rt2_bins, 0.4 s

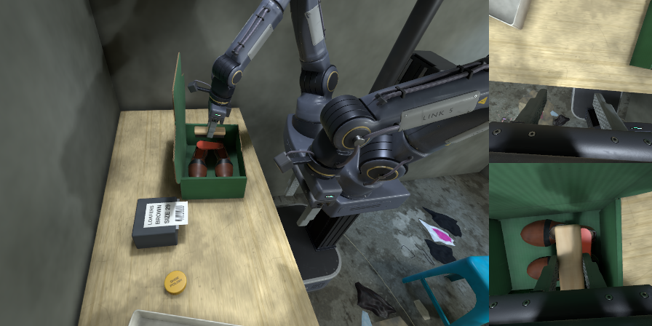R 471 -111 975, 21 -3 -98, -10 -99 1, 34. L 333 299 1081, 10 0 -99, 1 -100 0, 69. Base. Camera 562 570 1515, -23 -67 -71, -97 21 11

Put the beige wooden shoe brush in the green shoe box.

0 126 139 126 128 128 128 199 128 128 128 128 128 128 96 128 128 128
